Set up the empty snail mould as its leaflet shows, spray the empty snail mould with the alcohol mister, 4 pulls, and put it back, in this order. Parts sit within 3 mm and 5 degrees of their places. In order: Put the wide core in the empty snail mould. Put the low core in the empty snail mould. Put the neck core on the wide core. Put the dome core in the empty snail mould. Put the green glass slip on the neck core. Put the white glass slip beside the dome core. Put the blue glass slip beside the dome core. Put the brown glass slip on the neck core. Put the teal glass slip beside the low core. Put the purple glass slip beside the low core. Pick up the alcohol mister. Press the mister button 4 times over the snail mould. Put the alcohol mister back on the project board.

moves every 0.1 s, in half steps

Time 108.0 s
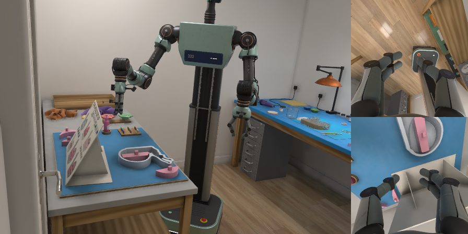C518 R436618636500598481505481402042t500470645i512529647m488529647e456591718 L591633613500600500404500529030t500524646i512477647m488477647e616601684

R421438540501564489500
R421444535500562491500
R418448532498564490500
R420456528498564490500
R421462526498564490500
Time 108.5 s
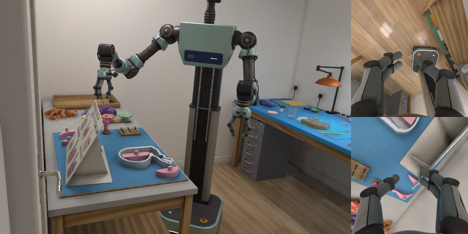C518 R414604645498598481447483417042t500470645i512529647m488529647e436578727 L591633613500600500404500529030t500524646i512477647m488477647e616601684

R418464523498564490500
R418470518498564490500
R415476515497564492500
R414482512497564492500
R412490507495564491500
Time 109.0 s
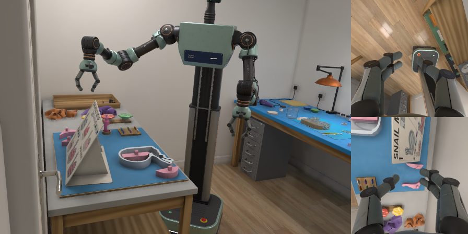C518 R391597650496598481408489462042t500470645i512529647m488529647e427567728 L591633613500600500404500529030t500524646i512477647m488477647e616601684

R414498503495564491500
R420504499496558494500
R434508495498548495500
R453508495497534496500
R475506497498520499500
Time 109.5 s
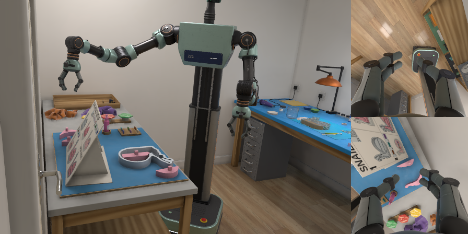C518 R371599649495598480401497510042t500470645i512529647m488529647e426560718 L591633613500600500404500529030t500524646i512477647m488477647e616601684

R489502499499510502500
hold
hold
hold
hold
hold
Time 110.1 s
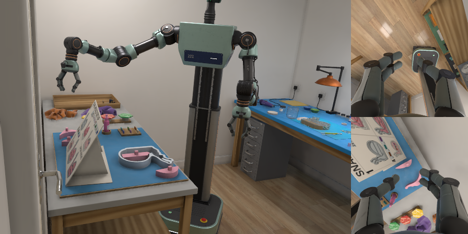C518 R369599649493598480401496515042t500470645i512529647m488529647e426560717 L591633613500600500404500529030t500524646i512477647m488477647e616601684

hold
R506496501
hold
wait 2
R504500502 L502502501
R504510502e502512496 L502512501e499512497
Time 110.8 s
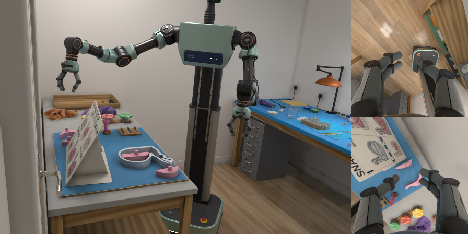C518 R369600649493598480401496515042t500470645i512529647m488529647e427560717 L591633613500600500404500529030t500524646i512477647m488477647e616601684

R503524504e500528496 L503526504e499528497
R503536504e500538496 L503538504e499540497
R504546502e502544496 L502548501e498542499
R504550502e502544496 L502550501e497542501
R504544502e502542496 L502544501e498542499
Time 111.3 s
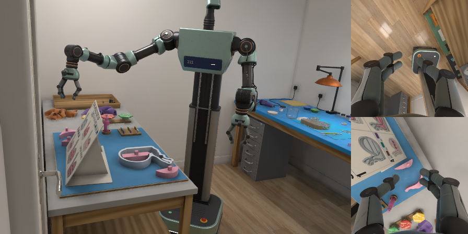C518 R369609649493598480401496514042t500470645i512529647m488529647e427570717 L591643613500600500404500529030t500524646i512477647m488477647e616611684

R502538501e500540496 L504540502e499542497
R502534501e501540494 L504538502e499540497
R504536502e500540496 L502538501e499540497
R504538502e502540496 L502540501e498540499
R503538504e500540496 L502540501e499540497
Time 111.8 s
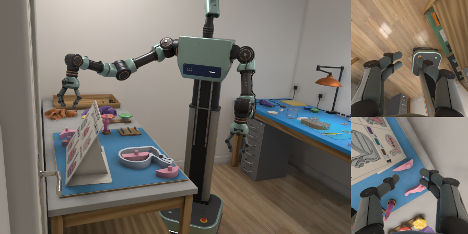C518 R369622649493598480401496515042t500470645i512529647m488529647e427582717 L591656613500600500404500529030t500524646i512477647m488477647e616622684

R501534503e500538496 L502538501e499540497
R501536503e500540496 L502538501e499540497
R504536502e500540496 L504536502e499540497
R504528502e500538496 L501530503e498540495
R504512502e498524495 L502516501e498528495
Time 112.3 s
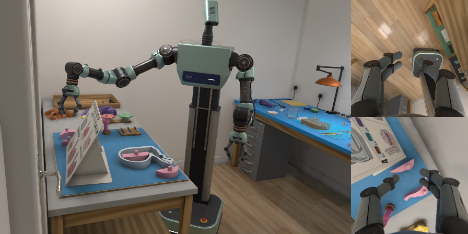C518 R369632649493598480401496515042t500470645i512529647m488529647e427592717 L591666613500600500404500529030t500524646i512477647m488477647e616633684

hold
hold
hold
hold
hold
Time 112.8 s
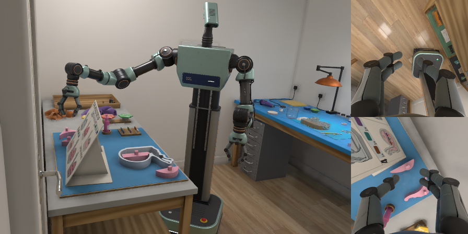C518 R369632649493598480401496515042t500470645i512529647m488529647e427594717 L591667613500600500404500529030t500524646i512477647m488477647e616635684

R502510501
R504524502
R504542502
R504560502
R504572500
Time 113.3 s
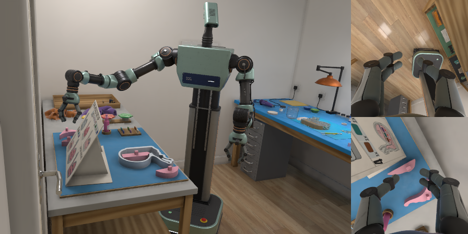C518 R370644649493598480401496515042t500470645i512529647m488529647e428596718 L591667613500600500404500529030t500524646i512477647m488477647e616635684

R503574499500500500500
R502560501
R504546502
R504528502
R502512501
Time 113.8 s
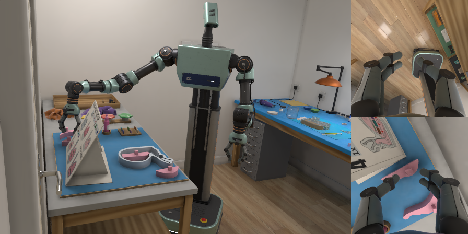C518 R370658648494598480401496514042t500470645i512529647m488529647e431600716 L591667613500600500404500529030t500524646i512477647m488477647e616635684

R501502503
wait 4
R504498502
Rt500504500i500496500m500495500
R502504501t500505500i500495500 L501498503
R503512499t500505500i500495500m500494500
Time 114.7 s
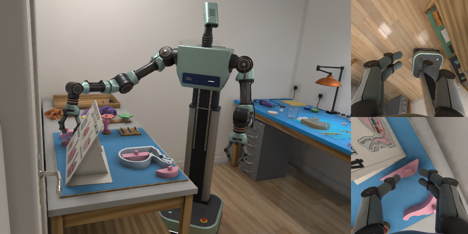C518 R370659648493598480401496515036t500473645i512526647m488526647e431600715 L591667613500600500404500529030t500524646i512477647m488477647e616635684

R503524499t500505500i500495500m500494500
R504532500t500505500i500495500m500494500
R504526500t500505500i500495500m500494500
R504516502t500505500i500495500m500494500
Rt500505500i500495500m500494500
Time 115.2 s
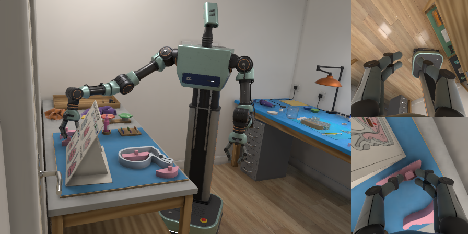C518 R370665648494598480401496515023t500480645i512520647m488518647e432601713 L591667613500600500404500529030t500524646i512477647m488477647e616635684

R504500502t500505500i500495500m500494500
Rt500505500i500495500m500494500
Rt500505500i500495500m500494500
Rt500499500i500500499m500494500
Rt500499500m500494500
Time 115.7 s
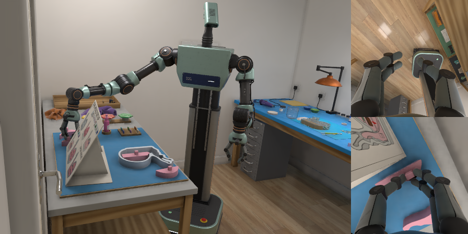C518 R370666648493598480401496515010t500485646i512515647m488510647e433601713 L591667613500600500404500529030t500524646i512477647m488477647e616635684

Rt500506498i500494498m500496498
Rt500516494i500487496m500491495
Rt500524488i500480492m500486491
Rt500524487i500478491m500486492
Ri500476490m500491495
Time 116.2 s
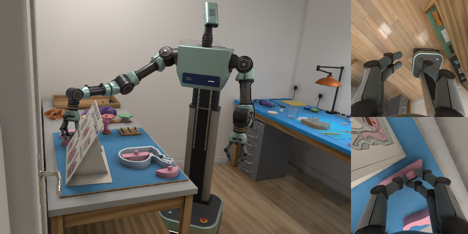C518 R370666648493598480401496515000t500489644i512516647m488498641e433601713 L591667613500600500404500529030t500524646i512477647m488477647e616635684

Rt500521489i500475489m500494497
Rt500520489
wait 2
R502496501
R502490501
R502484501
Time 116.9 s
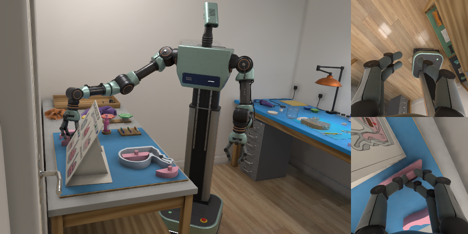C518 R370665648493598480401496515000t500490644i512516647m488496641e433601713 L591667613500600500404500529030t500524646i512477647m488477647e616635684

R501470503
R503460504
R504450506499498502500
R511450510498496504500
R522460524497490507500
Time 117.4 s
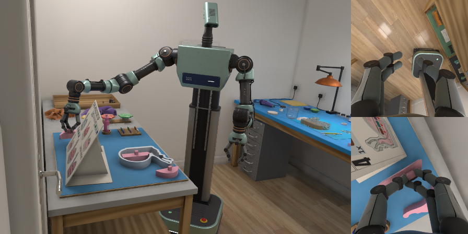C518 R370656649492598479401495513000t500490644i512516647m488496641e431601718 L591667613500600500404500529030t500524646i512477647m488477647e616635684

R535474537495484511500
R546488547493480514500
R553498552494478517500
R558504555493476519500
R570502545494476517500
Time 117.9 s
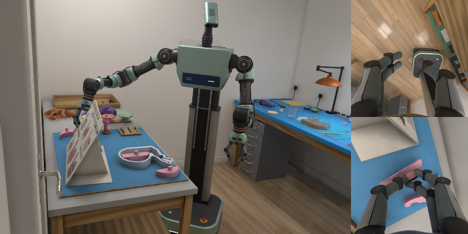C518 R384654662481594472403478493000t500490644i512516647m488496641e426599749 L591667613500600500404500529030t500524646i512477647m488477647e616635684

R586502534495476515500
R597500507497484507500t500519490i500474488
R599494474498496499500
R598488447502504492500
R593484436505508489500
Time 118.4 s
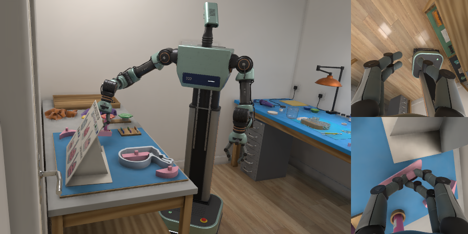C518 R409653657481593469404476487000t500490644i512516647m488496641e429602756 L591667613500600500404500529030t500524646i512477647m488477647e616635684

R599484428504510487500
R599484428503512488500
R602482427505512489500
R599482428506510487500
R599484428506510487500
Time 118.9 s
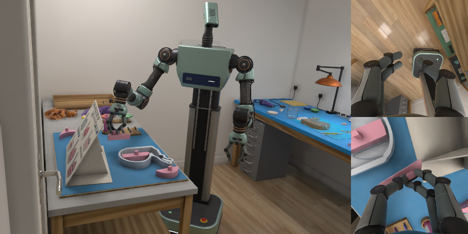C518 R433649638489596474401487495000t500490644i512516647m488496641e456626724 L591667613500600500404500529030t500524646i512477647m488477647e616635684

R598486430505512489500
R587492440504510491500
R573502449504508491500
R547514467503506495500
R528524483
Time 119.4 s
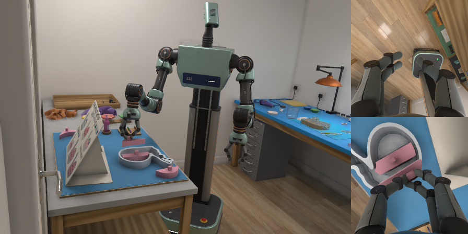C518 R455650622495598480400495504000t500490644i512516647m488496641e478627703 L591667613500600500404500529030t500524646i512477647m488477647e616635684

R512522494499502497500t500519491i500473487
R503516499
R499508502
hold
L502498501
hold
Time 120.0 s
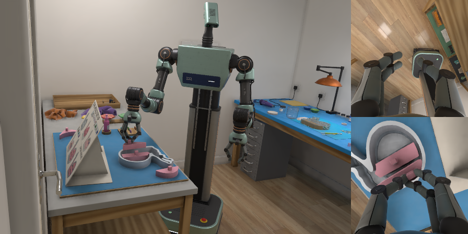C518 R456654622496598480400497504000t500489645i512516647m488496641e480628704 L591667613500600500404500529030t500524646i512477647m488477647e616635684

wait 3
R499498502
R496498503
hold
hold
R502502501499502502500
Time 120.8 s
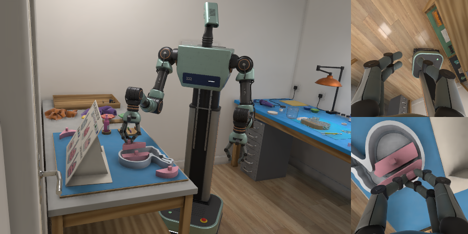C518 R455654622496598479400496504000t500489645i512516647m488496641e479628704 L591667613500600500404500529030t500524646i512477647m488477647e616635684

R503506499499504502500
R503514499502506501500
R502522501502506501500i500472486m500494497
R500530500
R501536503
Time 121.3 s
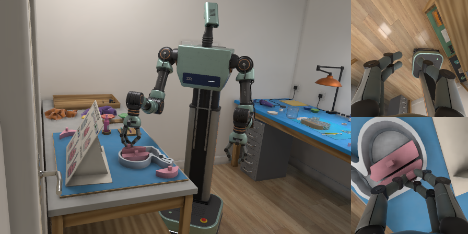C518 R455660621494598481400495508000t500489645i512516647m488496641e481628705 L591667613500600500404500529030t500524646i512477647m488477647e616635684

R501530503
R501522503
R500512500
R501506503
hold
